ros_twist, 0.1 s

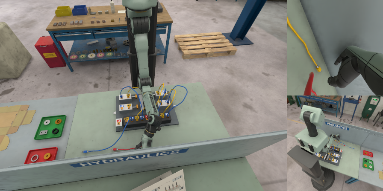R 729 12 88, 19 -64 -74, 97 24 3, 32, tips 19 21 149, 19 92 150, 8 53 89, -13 49 80. Base. Camera 973 75 1033, -62 -4 -79, -5 100 -1

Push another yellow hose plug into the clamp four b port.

twist: {linear: {x: 0.001, y: 0.001, z: -0.070}, angular: {x: 0.00, y: 0.00, z: 0.00}}
gripper: {position: 0.031}
thumb: {thumb_x: 0.000, thumb_y: 0.020, thumb_z: 0.000}
index: {index_x: 0.002, index_y: -0.010, index_z: 0.000}
middle: {middle_x: 0.000, middle_y: 0.000, middle_z: 0.000}
ring: {ring_x: 0.000, ring_y: 0.000, ring_z: 0.000}
cmd_vel: {linear: {x: 0.000, y: 0.000}, angular: {z: 0.00}}
